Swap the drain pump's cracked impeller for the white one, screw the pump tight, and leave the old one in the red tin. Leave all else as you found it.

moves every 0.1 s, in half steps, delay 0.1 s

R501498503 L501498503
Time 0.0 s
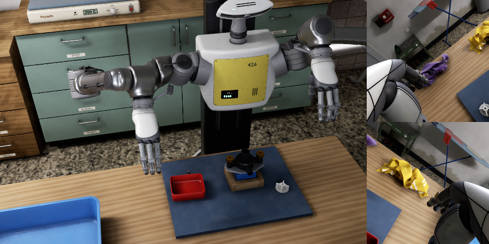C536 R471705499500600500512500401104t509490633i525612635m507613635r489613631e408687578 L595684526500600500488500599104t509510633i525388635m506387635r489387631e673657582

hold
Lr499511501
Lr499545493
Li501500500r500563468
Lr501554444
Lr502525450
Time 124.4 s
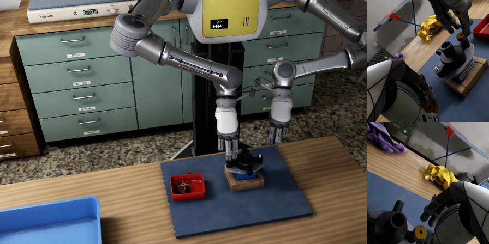C536 R531723523500600500494500400029t515528634i526572635m507573635r489544571e455631553 L570729544500600500516500599017t516467634i526434635m507433635r489453560e660667594

Lt501475491i497515495
Ri499501500 Lt501475491
Re505498498 Lt501475491
Re520472496 Lt500475491
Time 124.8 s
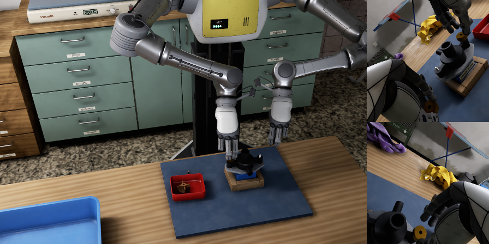C536 R531723523500600500494500400029t515528634i526573635m507573635r489544571e455631553 L570729544500600500516500599017t516467634i526434635m507433635r489453560e660667594

Re534456494 Lt500476492i497514495
R501498503e540448495 Lt500476492m500510496
R502496501500496500500t500502500i500499500m499498500e537444497 Lt500477492m500509496
R499498502500462500500t501505500i500495500m499495500e506454505 Lt500477492
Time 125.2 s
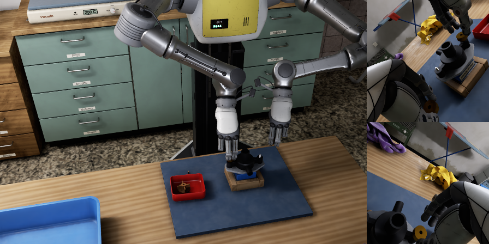C536 R531723522500600500494500400029t515528634i525573635m507573635r489544571e461623553 L570729544500600500516500599017t516467634i526433635m507433635r489453560e660667594

R498498504502424501500t501508500i500492500m500492500 Lt500477492
R496498503503402499500t501507500i500490500m500495500 Lt500477492
R496500503501396498500i500495500m500495500e482452516 Lt500476492
R499502502501396498500t501504500i500496500m500496500e552422507 Lt500476492
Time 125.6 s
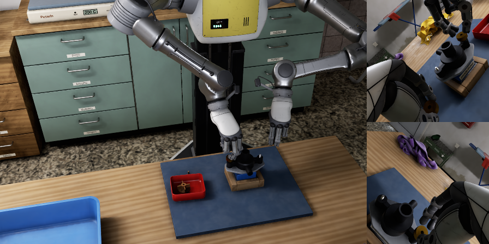C536 R531724523499600501547501412013t516536634i525564636m507566635r489544571e457614555 L570729544500600500516500599017t516467634i526433635m507433635r489453560e660667594

R502500501499396497500t500503499i500498499m500498499 Lt500476492
R503492495499396497500t501512496i499493498m500494497r500500498e649430502 Lt500476492
R499492497500396500500t500501500i500499500m500499500r500500501e631470500 Lt500477492
R496498505501396503500t500505498i500498499m500497499r500500499e596510494 Lt500477492
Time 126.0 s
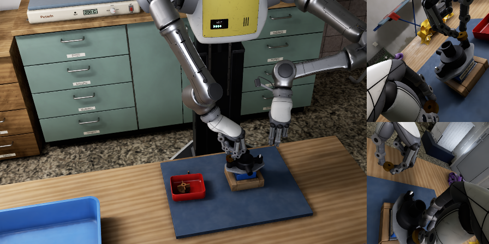C536 R531724522500600500595499468001t517543632i525559634m507560634r489544570e475599556 L571730544500600500516500599017t516467634i526433635m507433635r489453560e660667594

R495500502500398500500t500511496i499495498m499494498r500500497 Lt500477492
R497502501502398501500t499496502i501502501m500501501r500500501 Lt500477492
R497502501502402501500t499497501i500502501m500501501r500500501 Lt500476492
R501510503500434500500t499493502i501503501m501505502r500500503 Lt500476492
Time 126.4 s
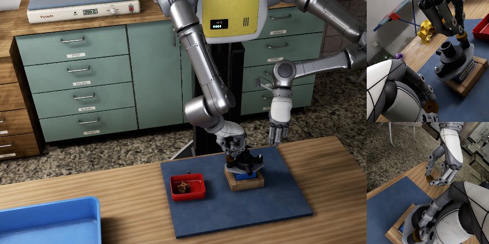C536 R530724522500600500591500541000t518544633i525560635m506559634r489543570e490602555 L570729544500600500516500599017t516467634i526433635m507433635r489453560e660667594

R501518503500480500500t499497501r500500501 Lt500476492
R501514503500540500500 Lt500477492
R501508503500592500500 Lt500477492
R498508504500620500500t500498501e448466506 Lt500477492
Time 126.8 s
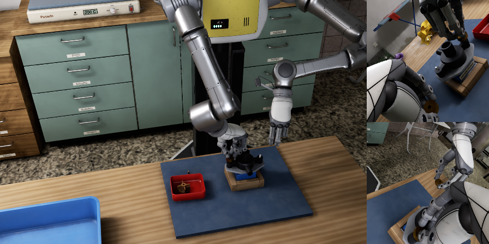C536 R531725522500600500591500540005t517540634i526562635m507562635r489544572e492606554 L571729544500600500516500599017t516467634i526433635m507433635r489453560e660667594

R497510505501622498500e438474506 Lt500477492
R497510505499616497500 Lt500476492
R499512506501608498500t500498501 Lt500476492
R497514507503602499500e347590496 Lt500477492
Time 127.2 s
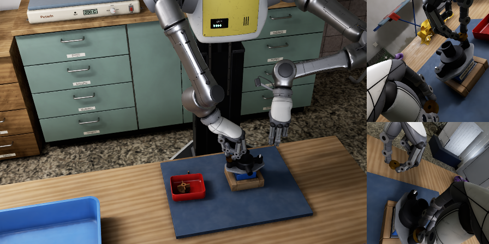C536 R531725522500600499591500458006t517539634i526562635m507562635r489544572e479599556 L571729544500600500516500599017t516467634i526433635m507433635r489453560e660667594

R493512506503600499500e373610497 Lt500477492
R493510501498604499500t499496501e437602492 Lt500477492
R497508501498614499500t499495501e503578484 Lt500477492
R499508502498622499500t499494501e546566478 Lt500476492
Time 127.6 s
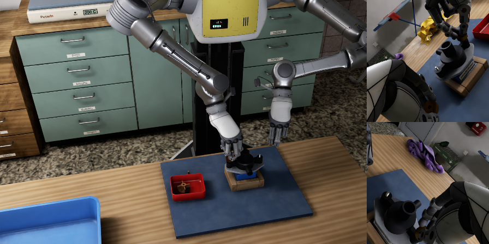C536 R531725522500600501539501408004t517542634i526562635m507562635r489544572e456615555 L570729544500600500516500599017t516467634i526433635m507433635r489453560e660667594

R500510504498624499500m499500501e576560476 Lt500476492
R499508506499624502500t499495501e587554479 Lt499476492
R499508506499624502500t499495501 Lt499477492
R499508506499616502500m500501501 Lt499477492
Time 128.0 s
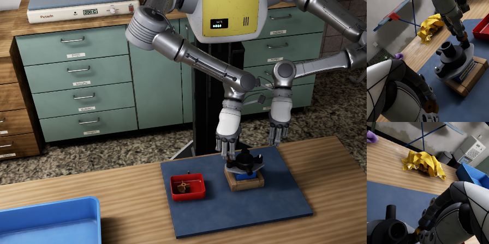C536 R531725522501600500453500412007t516538634i526562635m506561635r489544572e469625551 L570729544500600500516500599017t516467634i526433635m507433635r489453560e660667594

R500508509502576501500t500501500 Lt499477492
Rm501502502 Lt499477492
Rt500502500 Lt499477492
Rt500502500 Lt499477492
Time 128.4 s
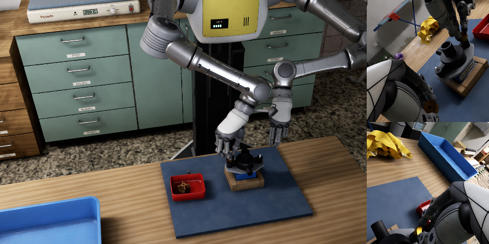C536 R531726522500600500419500441008t516537635i526562635m507561634r489544572e478632550 L570729544500600500516500599017t516467634i526433635m507433635r489453560e660667594

Rm500502502 Lt499476492
R500506504 Lt499476492
R500496504t500501499 Lt499477492
R500486504501494498500m500503503 Lt499477492
R498486504500452500500i499499500 Lt499477492
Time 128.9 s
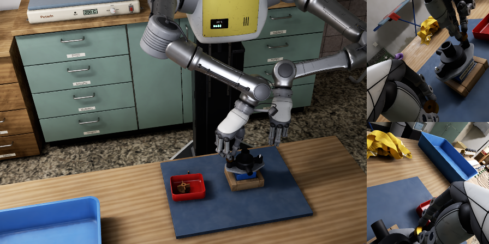C536 R531725522500600500420500441007t517539635i526563635m507562635r489544572e479632550 L570729544500600500516500599017t516467634i526433635m507433635r489453560e660667594

R496492503500406500500m500500499 Lt499477492
R496496505500382500500m500498498 Lt499477492
R496496505501378498500 Lt499477492
R496496505501376498500 Lt499477492
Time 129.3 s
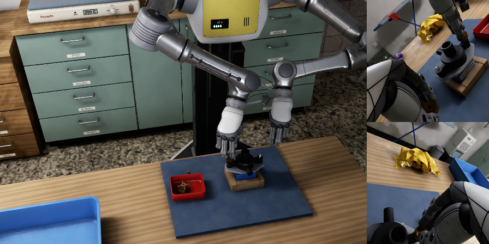C536 R531724522499600500464500407007t517539634i525562635m507563636r489544572e469625551 L571729544500600500516500599017t516467634i526433635m507433635r489453560e660667594

R495498502501378498500e422462525 Lt499477492
R496498503499390497500 Lt499477492
R498498504501400498500e494444513 Lt499477492
R499500506501408498500 Lt499477492
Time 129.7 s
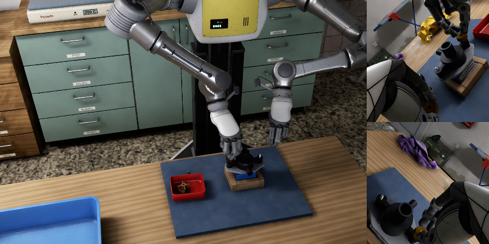C536 R531724523499600500547501412006t517539634i525562635m507562635r489544572e454616555 L570729544500600500516500599017t516467634i526433635m507433635r489453560e660667594

R501496498500424496500 Lt499477492
R500492491497436496500e658414502 Lt499477492
R499488493498440499500e623454503 Lt499477492
R498496504502428501500e579494497 Lt499477492
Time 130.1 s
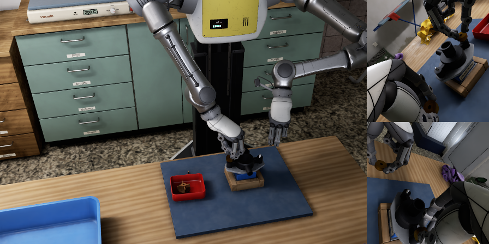C536 R531724522501600499588499452006t517539634i525562635m507562635r489544572e473599556 L570729544500600500516500599017t516467634i526433635m507433635r489453560e660667594

R497500501502406501500 Lt499477492
R496504500501386503500 Lt499477492
R497502501499378502500 Lt499477492
R499504502500400500500 Lt499477492
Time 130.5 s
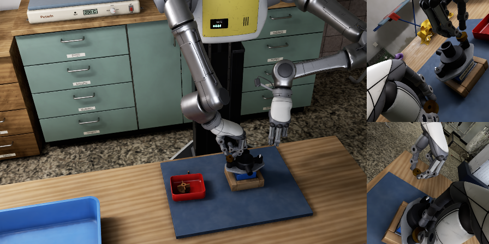C536 R530724522500600500599500517006t517539634i525562635m507562635r489544572e488601555 L570729544500600500516500599017t516467634i526433635m507433635r489453560e660667594

R501514503500448500500 Lt499477492
R501516503500508500500 Lt499477492
R501510503500568500500 Lt499477492
R497506501500608500500m500502501 Lt499477492
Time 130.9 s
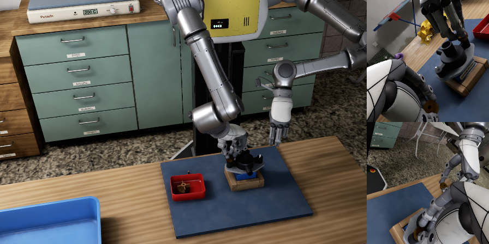C536 R531726522500600500584500554007t517538634i525562635m507561634r489544572e493607554 L571729544500600500516500599017t516467634i526433635m507433635r489453560e660667594

R497506501500624500500t500506498i500497499m500500501r500500499 Lt499477492
R496506503501622498500t501511497i499495498m500498499r500500497 Lt499477492
R498508504501612498500t501516495i499493497m500495498 Lt499477492m499508497
R499510506501604498500t501516495r500500497 Lt499477492
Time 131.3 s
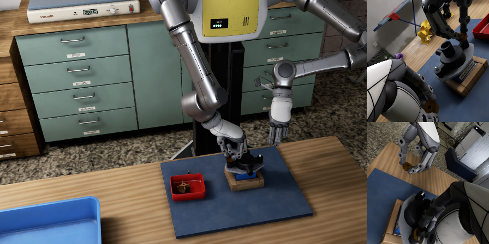C536 R531726522500600500597500476006t517538634i525560635m507560634r489544570e480600555 L570729544500600500516500599017t516467634i526433635m507433635r489453560e660667594

R498508508502602501500t501515495m500498499r500500497e359604498 Lt499477492
R495508506503604499500t501513496i499496499m500500501r500500497e413604496 Lt498477492
R498506504501612498500t501510497i499495499m500502501r500500497e484586488 Lt498477492
R500506504500620500500t500508497i499495499r500501497 Lt498477492
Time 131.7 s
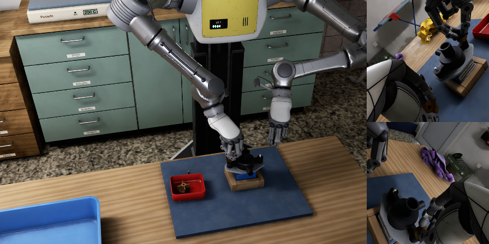C536 R531726522500600500555500417002t517540634i526561635m507556632r489544566e456614555 L570729544500600500516500599017t516467634i526433635m507433635r489453560e660667594

R500506504500624500500t500507498i499496499m500502501r500501497 Lt498477492
R500506504500626500500t500505498i499498499m500502501r500501497 Lt498477492
R500506504502624501500t500503499m500503501r500501498 Lt498477492
R499506506501624503500t500502499i500499499r500501500 Lt498477492
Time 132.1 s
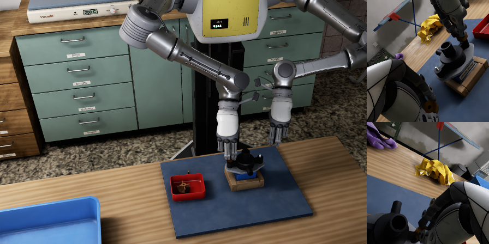C536 R531726522501600500471500404003t517540634i525560635m507558633r489545563e466626551 L570729544500600500516500599017t516467634i526433635m507433635r489453560e660667594

R498498508501594503500t500503499r500500502 Lt498477492
R498488508501544503500t500507498i499496499m500499500r500500501 Lt498477492
R497484507502482501500t501511496i498493498m500496499 Lt498477492
R496486505502424501500t500509497r500501498 Lt498477492
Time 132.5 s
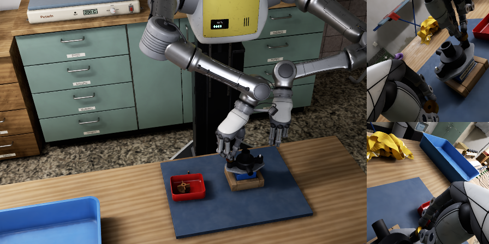C536 R531725522500600499420500440002t517543633i526562635m507560634r489545563e478633550 L571730544500600500516500599017t516467634i526433635m507433635r489453560e660667594

R494494504500388500500t499493502i501504501m500503502r500499506 Lt498477492
R496496505500378500500t498492503r500499506e420452515 Lt498477492
R496498503501376498500m500504502r500499506 Lt498477492
R496498503501378498500r500499504 Lt498477492
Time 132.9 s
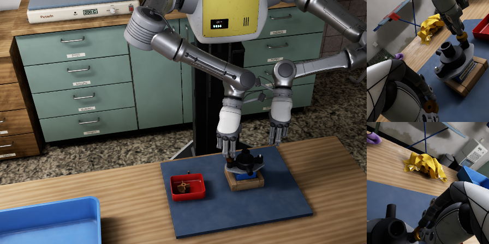C536 R531724522500600500476500403002t517542633i525561635m507560635r489544567e466624551 L570729544500600500516500599017t516467634i526433635m507433635r489453560e660667594

R496498503501382498500e445450523 Lt497477492
R496498505501392498500e490434515 Lt497477492
R500498504501400498500 Lt497477492
R503496499499410497500 Lt497477492
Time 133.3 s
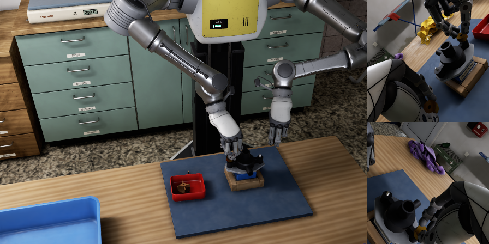C536 R531725523499600501557501418007t517539634i526562635m507562635r489543571e455613556 L570729544500600500516500599017t516467634i526433635m507433635r489453560e660667594

R502490492497416496500e661414501 Lt497477492
R497490492499416497500e630456502 Lt497477492
R496498503502400501500e593504495 Lt497477492
R495500502501386503500 L496498503t497477492
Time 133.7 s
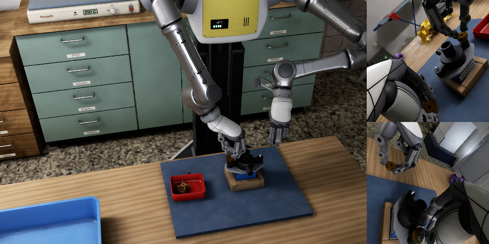C536 R531724522501600499595499469007t517539634i526562635m507562635r489543571e479598556 L571729544500600500516500599017t516467634i526433635m507433635r489453560e660667594

R496502500501380503500 Lt497477492
R500502500501390503500e568556488 Lt497477492
R502500501502432501500 Lt497477492
R504498502500476500500 Lt497477492
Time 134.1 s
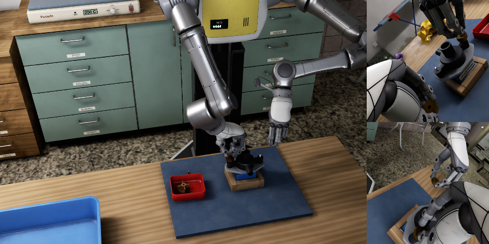C536 R530724522500600500587500550007t517539634i526562635m507562635r489543571e493605554 L570729544500600500516500599017t516467634i526433635m507433635r489453560e660667594

Lt497477492
Lt497477492
Lt497477492
Lt496477492
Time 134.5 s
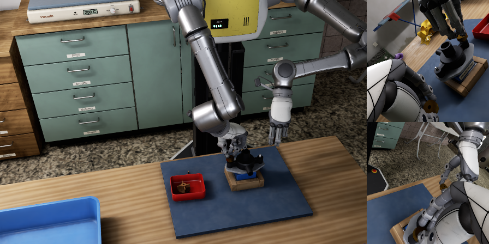C536 R530724522500600500581500559007t517539634i526562635m507562635r489543571e495607554 L570729544500600500516500599017t516467634i526433635m507433635r489453560e660667594

R502500501 Lt496477492
Lt496477492
Lt496477492
Lt496477492
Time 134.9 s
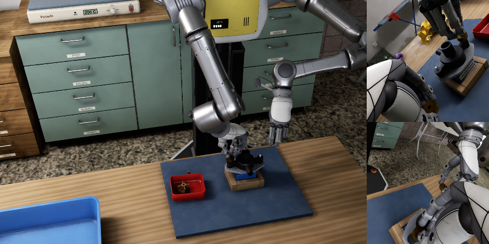C536 R531725522500600500581500559007t517539634i526562635m507562635r489543571e495607554 L570729544500600500516500599017t516467634i526433635m507433635r489453560e660667594

Lt496477492
R499500502 Lt496477492
R499504502 Lt496477492
R499514502 Lt496477492
R499514502500532500500 Lt496477492
R499508502500580500500 Lt496477492
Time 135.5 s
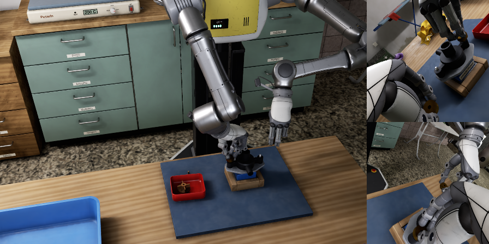C536 R531726522500600500581500559006t517539634i526562635m507561634r489543571e495608554 L570729544500600500516500599017t516467634i526433635m507433635r489453560e660667594

R496508503500612500500m500502502 Lt496477492
R496508503500622500500m500503502 Lt496477492
R496508503501618498500t500502500 Lt496477492
R497510505501608498500m501504503 Lt495477492
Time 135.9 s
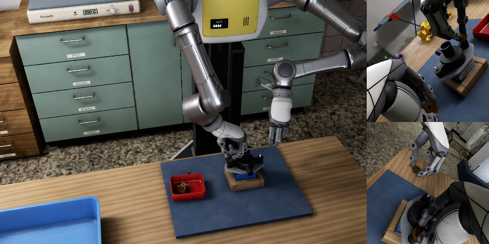C536 R531726522500600500600500493007t516538635i526562635m506560634r489543571e485600555 L570729544500600500516500599017t516467634i526433635m507433635r489453560e660667594

R498512510503602499500m501505503 Lt495477492
R498512510503600499500t501503499e358610497 Lt495477492
R495510506501598498500t501504499m501506503e420604495 Lt495477492
R500510504499606497500m500505503e488584488 Lt495477492
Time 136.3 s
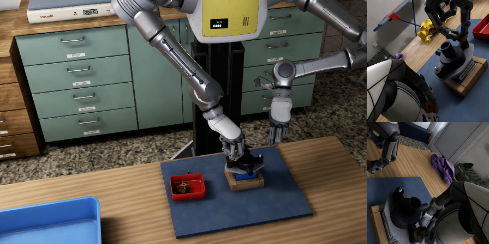C536 R531726522499600500568501426006t517539635i526562635m507561634r489543571e459610555 L570729544500600500516500599017t516467634i526433635m507433635r489453560e660667594

R500510504501616498500m500505504e541568479 Lt495477492
R502510505501622498500 Lt495477492
R502510505500624500500t500501500m500505504 Lt495477492
R500510504502624501500 Lt495477492
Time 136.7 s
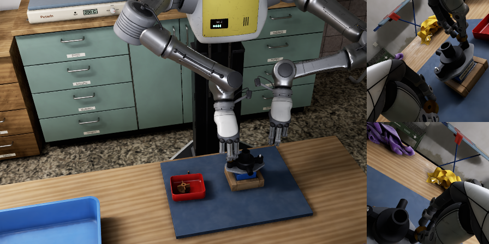C536 R531726522500600500493500400006t517540634i526562635m507561635r489543571e463623552 L570729544500600500516500599017t516467634i526433635m507433635r489453560e660667594

R502510505502622501500 Lt495477492
R501504507500594500500m501505503 Lt495477492
R501494507500544500500t500499500m501505503 Lt495477492
R498490504501480498500 Lt495477492
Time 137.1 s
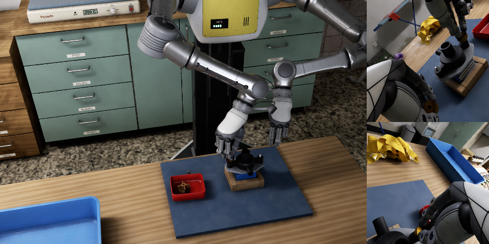C536 R531725522500600500422499437006t517540634i526562635m507563636r489543571e477633550 L570730544500600500516500599017t516467634i526433635m507433635r489453560e660667594

R496492503501422498500m500502501 Lt495477492
R495494502500390500500m500498499 Lt495477492
R496496503500378500500m499496498 Lt494477492
R496498503501376498500 Lt494477492
